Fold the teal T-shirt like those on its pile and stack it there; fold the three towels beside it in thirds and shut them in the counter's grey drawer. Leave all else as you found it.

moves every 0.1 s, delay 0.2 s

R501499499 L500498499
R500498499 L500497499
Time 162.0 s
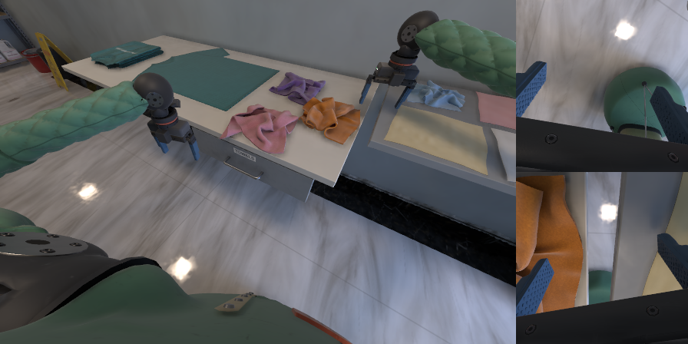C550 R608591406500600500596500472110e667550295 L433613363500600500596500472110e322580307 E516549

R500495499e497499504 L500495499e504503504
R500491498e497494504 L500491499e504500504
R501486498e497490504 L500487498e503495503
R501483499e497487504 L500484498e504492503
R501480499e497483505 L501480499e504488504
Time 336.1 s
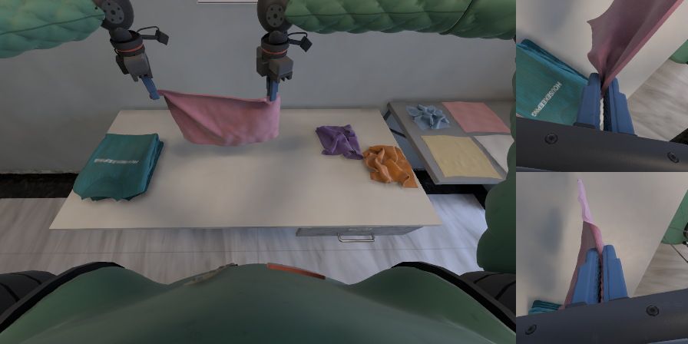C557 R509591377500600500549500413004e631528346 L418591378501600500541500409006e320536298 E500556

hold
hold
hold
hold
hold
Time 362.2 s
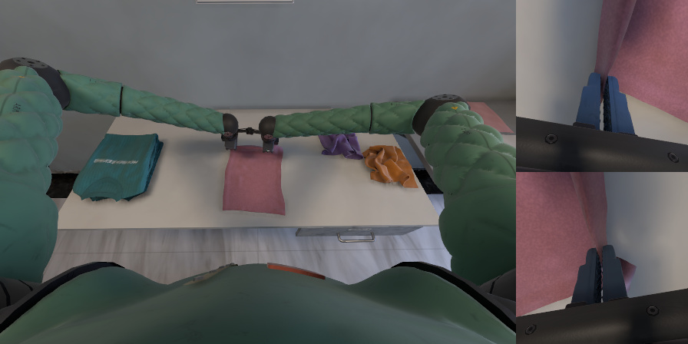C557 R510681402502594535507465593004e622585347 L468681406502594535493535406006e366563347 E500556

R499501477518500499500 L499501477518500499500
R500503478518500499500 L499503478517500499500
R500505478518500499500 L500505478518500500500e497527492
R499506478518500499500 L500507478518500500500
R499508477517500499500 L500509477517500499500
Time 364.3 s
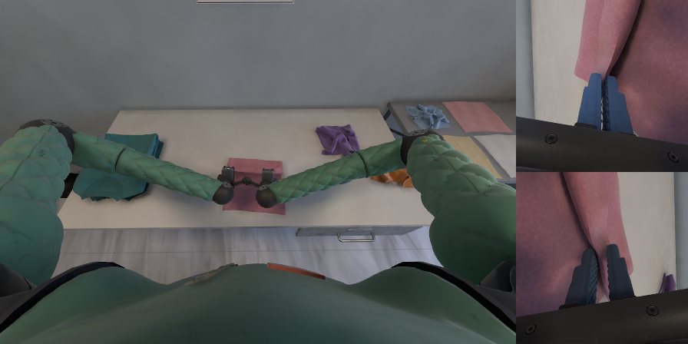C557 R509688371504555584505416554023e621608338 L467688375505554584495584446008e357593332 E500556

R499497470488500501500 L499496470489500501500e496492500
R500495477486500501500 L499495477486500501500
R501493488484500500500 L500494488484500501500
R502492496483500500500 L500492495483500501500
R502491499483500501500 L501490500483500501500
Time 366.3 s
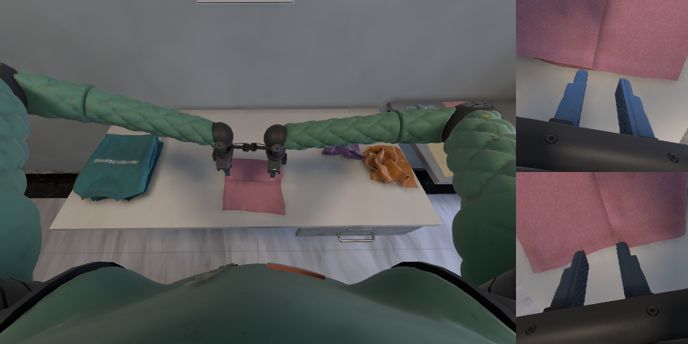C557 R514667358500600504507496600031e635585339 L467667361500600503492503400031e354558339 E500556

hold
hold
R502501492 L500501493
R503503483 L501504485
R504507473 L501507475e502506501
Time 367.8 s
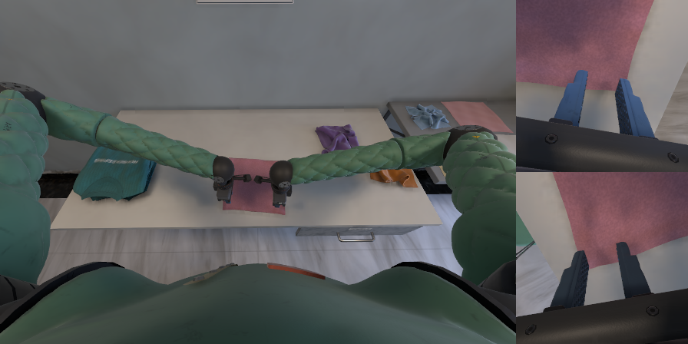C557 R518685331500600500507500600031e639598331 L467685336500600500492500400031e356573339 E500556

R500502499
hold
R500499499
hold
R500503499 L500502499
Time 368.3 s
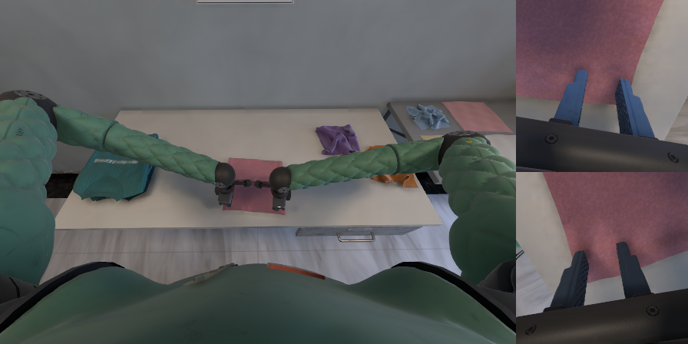C557 R519692331500600500507500600031e639601330 L467692335499600500492500400031e357577339 E500556

R500506499 L500506499
R500509499 L500509499
R499508499 L501508499
R499506499 L500505499
R500504500500500501494 L500503499500500500494
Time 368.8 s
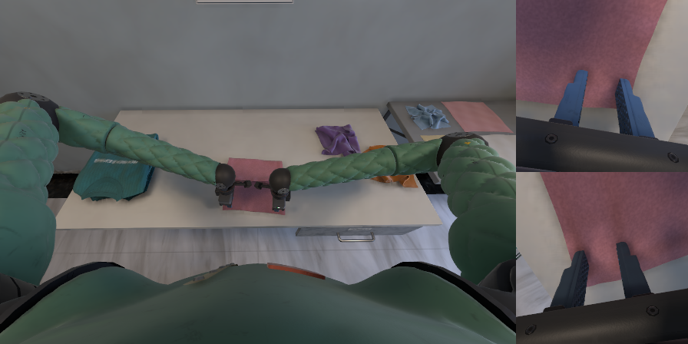C557 R518694331500600500507500600031e638602330 L467694336500600500493500400031e358578339 E500556

R500503501 L500502500
R500502502500500500490 L500502502500500500491
R500502504500500500491 L500502503
R501501504500500500490 L500501504500500500494
R501501503 L500501504
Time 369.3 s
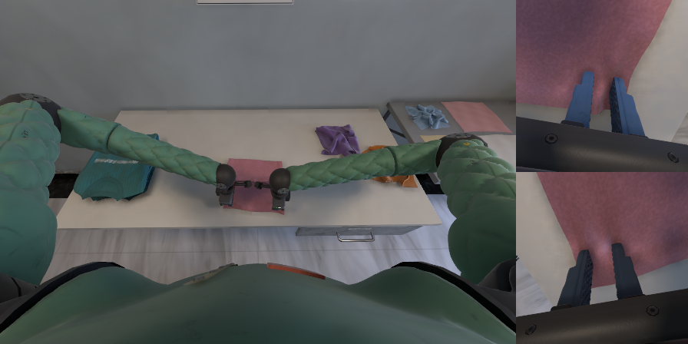C557 R518695332500600500507500600021e638602330 L467695337500600500493500400018e358579339 E500556

R501501503500500500495 L500502503500500500495
R501501503 L500501503
R501501503 L500501503
hold
R501501501
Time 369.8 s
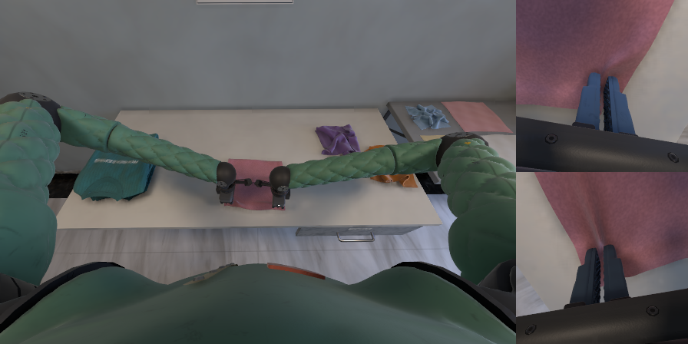C557 R518695334500600499507501600006e638602330 L468694338500600500492500400006e358578339 E500556

L499501500
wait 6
R500502500
hold
R501501499
hold
hold
hold
hold
L499502499
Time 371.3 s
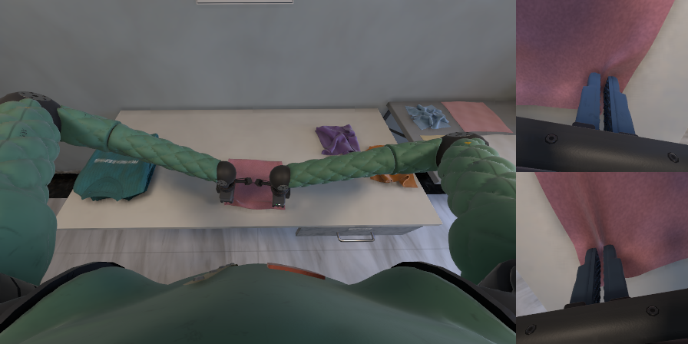C557 R518695335500600500507501600006e638602330 L468694339500600500492500400006e358578339 E500556

hold
L499501499
hold
R500502499
hold
R501501499
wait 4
L499502499
R500502499
hold
L499501499
hold
R501501499
hold
L500502499
hold
L499501499
hold
R500502499
hold
hold
R501501499
hold
hold
hold
R500502499
L499502499
hold
R500501499
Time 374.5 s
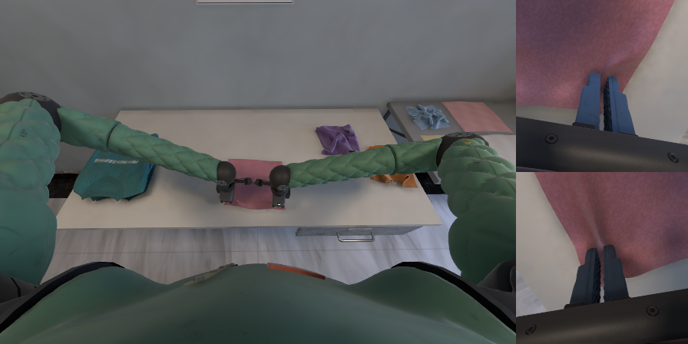C557 R518695335500600500507501600005e638602330 L468694339500600500492500400006e358578339 E500556

L499501499
hold
R501502499
hold
L499502499
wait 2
R500496500499500500500 L500497500499500500500
R500490502497500500500 L500491502497500500500
R501483507494500500495 L500483507495500501500
R501479511492500500500 L500478511493499501495
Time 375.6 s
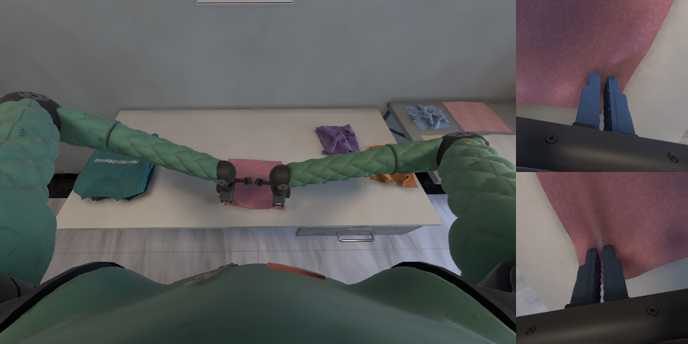C557 R518694335500600498507502600005e638601330 L468694339500600499492499400006e358578339 E500556

R501476516490500500500 L501476515490500500500
R501478517488500500500 L500478517487500500500
R501479520485500501500 L500479521484500501500
R501481522483501501500 L501482522483500501500
R501483525482501501500 L502483525482500501500
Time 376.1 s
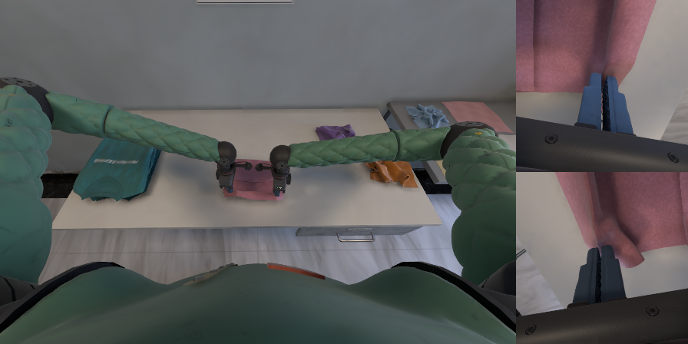C557 R519683342499598482507518598002e639595333 L468684346499598482493482402004e358570341 E500556

R501486526481500501500 L501486526481500501500e520502513
R501492526481500501500 L501491526481500501500e521506513
R501496525482500500500 L501496525482500501500e524513513
R501500524482500500500 L501500523482500500500e527518513
R501503524482500501500 L501503523482500500500
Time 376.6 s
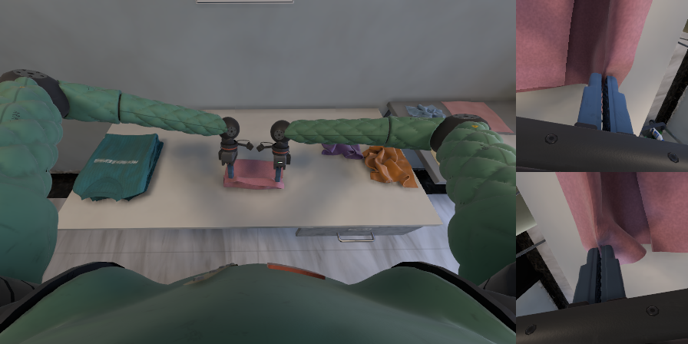C557 R519677355497587451507549587002e634592337 L468677360498587451493451413004e365568345 E500556

R501506523482500501500 L501505523482500501500
R501507524482500501500 L501507524482500501500
R501509524484500500500e464515514 L501509524484500501500
R501511523487500500500e463514514 L501511524486500501500
R501512521490500500500e465514512 L501512521489500501500
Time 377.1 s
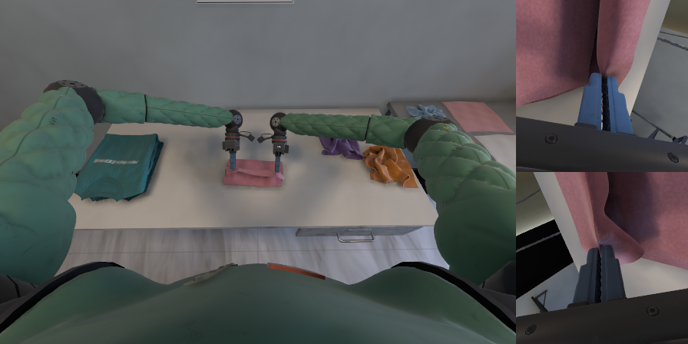C557 R520680368496567425506575566002e622598341 L469680372498567426494426433004e377578350 E500556

R501513519492500500500 L500513519492500501500
R501512515494500500500 L500512514494500501500
R501508509496500500500 L500508509496501500500e528515505
R501504504 L500504504
L500501500
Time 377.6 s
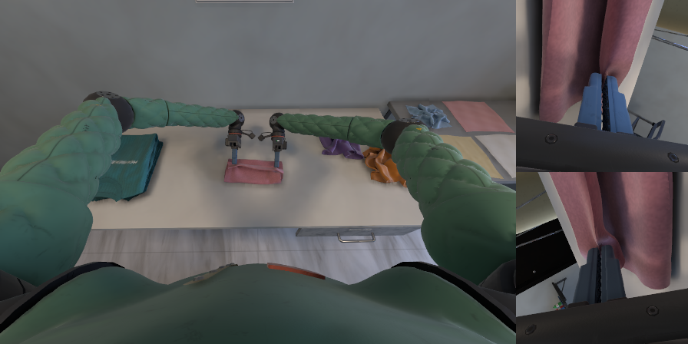C557 R520686377496554416506584553002e609604345 L469686382497554416495416446004e391588353 E500556

hold
hold
hold
hold
R499500499 L499500500
hold
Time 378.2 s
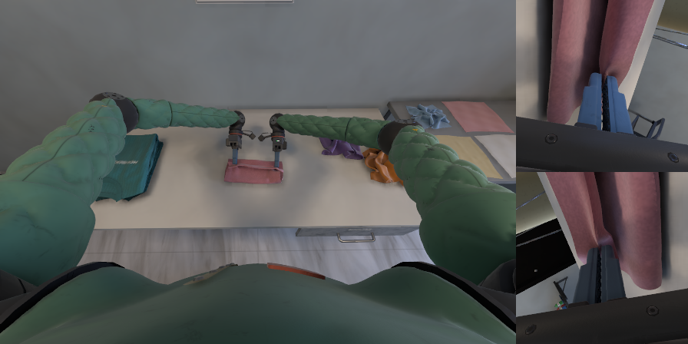C557 R520688378496553415506585553002e607605346 L469688383497553416494416447004e394589354 E500556

R500499499
hold
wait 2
R500496502501499500528 L500496502500500500526
R500494506502499500500 L500494506502500500527
R500494512504500500500 L500494512504500500500
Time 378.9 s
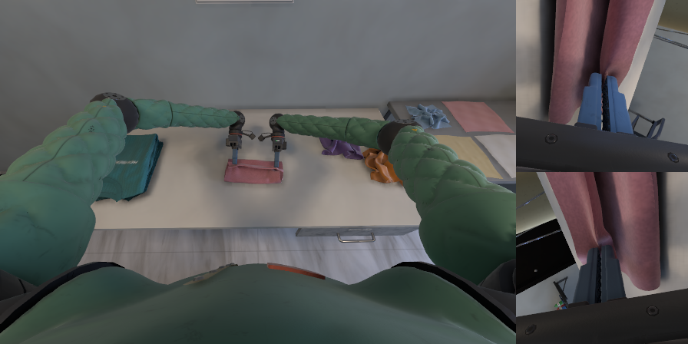C557 R520688378496553415506585553002e607605346 L469688383497553416494416447004e394589354 E500556

R500496517506500500525 L500495518506500500500
R501497524508500500500 L501496524508500500500e518498507
R501496528509500499500 L501496528509500500500e521497508
R502495524511502499500 L501496523511499500500e513494506
R502494515513503498500 L500494514513497501500
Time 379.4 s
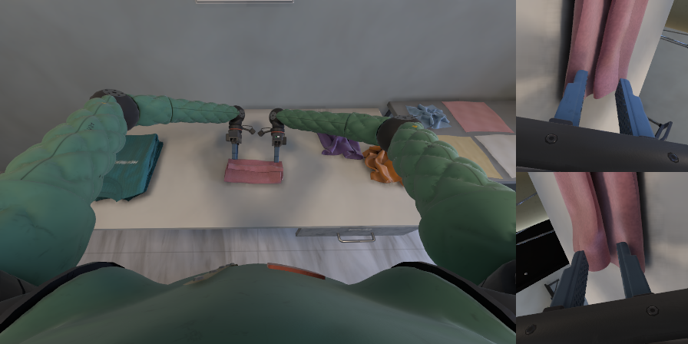C557 R520686386496560420506580559031e606602348 L469686391497560420494420440031e396586355 E500556

R503493505514504497500 L499492505515496501500
R502489500515505497500e514486500 L499488501515495501500
R502487499515506497500 L498487499515495502500
R503485499515506497500 L498485498515494502500
R504483499514506497500 L497484498515494502500
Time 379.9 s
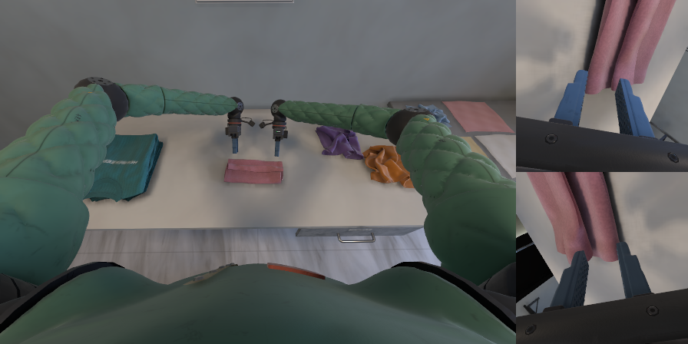C557 R521683393495576435512565575031e612595348 L469683398500576435499435424031e390578355 E500556

R504481498514506497500 L496481498515494502500e483480496
R505479498515506497500 L496479497514495502500e483478495
R505476497515506497500 L495476497515495502500e485477496
R506475496514506497500 L495475495515494502500e484480494
R506473496514506497500 L495472495515494502500e484479493
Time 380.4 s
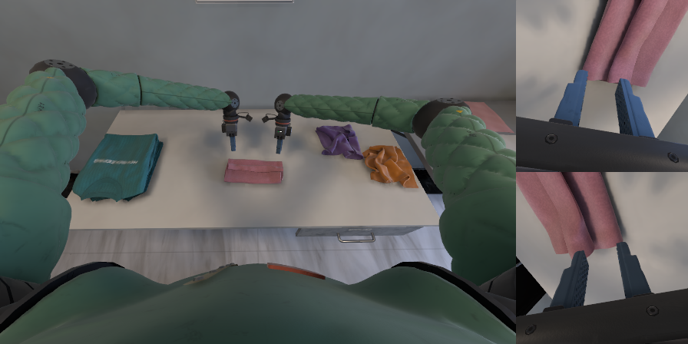C557 R523675393494590458524543587031e624586345 L468675397502590457509457410031e377565352 E500556

R506473496514506496500 L493472494514495501500e485479493
R505472495513505497500e511484497 L493472494513495501500
R506474495512505497500e511484496 L493474493511495502500
R505474496511504498500e508484497 L494475494510496502500
R505479495509504498500 L495480493509497501500
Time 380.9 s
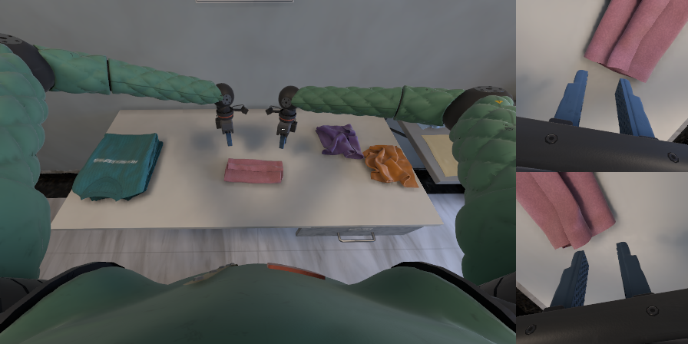C557 R526662392497598482535518592031e635575341 L465662396502598482519482403031e366551347 E500556

R504481496507503498500 L496480494508497501500
R504484496506503498500 L496483495506498501500
R502487497505502499500 L497487496505499501500
R501492498 L498493497
L499496498501499500500
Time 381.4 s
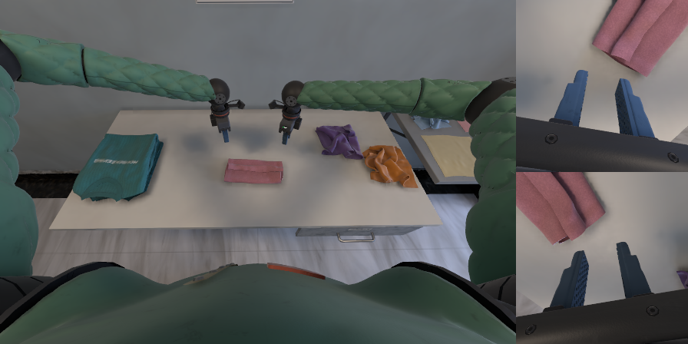C557 R529652390499600497541503591031e641569339 L462652393500600497525497403031e360543343 E500556

hold
L500499499
hold
hold
R500498498 L500498498
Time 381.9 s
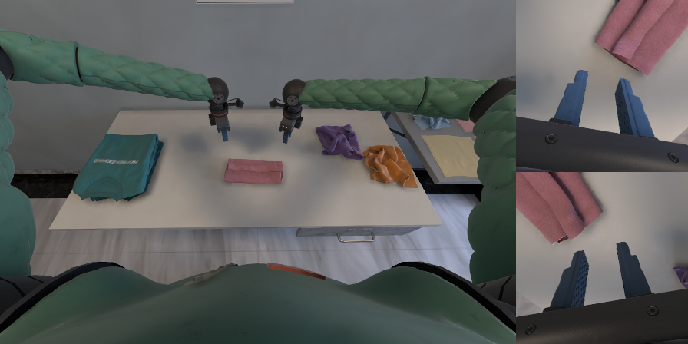C557 R529651390500600500542501591031e641568338 L462650393500600500526500403031e359542342 E500556

L500498498
R500498498 L500498498
hold
hold
hold
R498501494 L502501494
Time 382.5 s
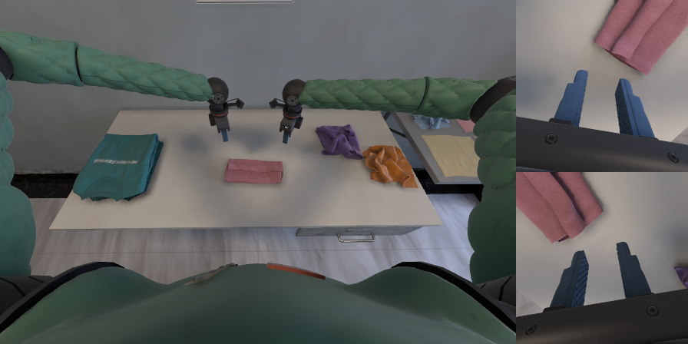C557 R529650390500600500542501591031e642568338 L462650392500600500526500403031e358542342 E500556

R495504489500501500497 L503504489
R492509483 L505509484
R489511480 L507512480500499500496
R486515476500501500500 L509515477500498500500
R485518474501502499496e489513506 L509517475500498500493
R485520473500502499500e489513506 L509519475e510513506
